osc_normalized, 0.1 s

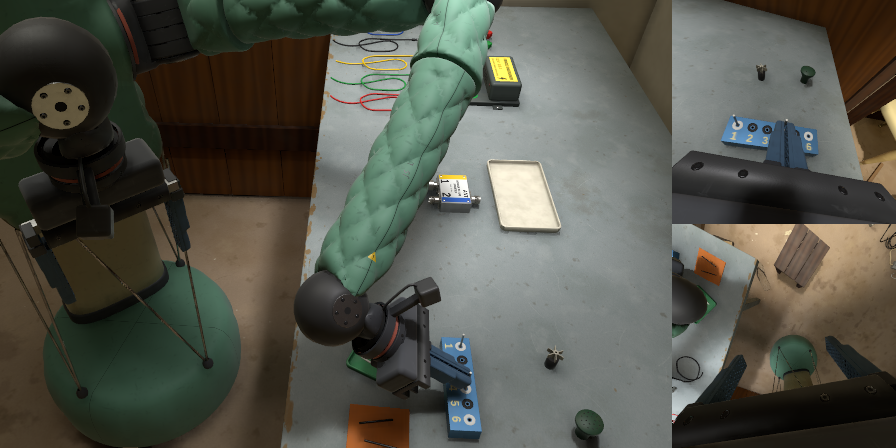R 640 -39 282, 0 0 -100, 0 -100 0, 110. L 852 268 53, 52 60 -60, 75 -66 0, 2. Camera 1074 -87 713, -58 41 -70, 58 81 0

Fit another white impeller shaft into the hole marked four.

[0.000, 0.000, 0.000, 0.000, 0.000, 0.000, -1.00, -0.002, 0.001, -0.012, 0.000, 0.000, 0.000, 0.94]
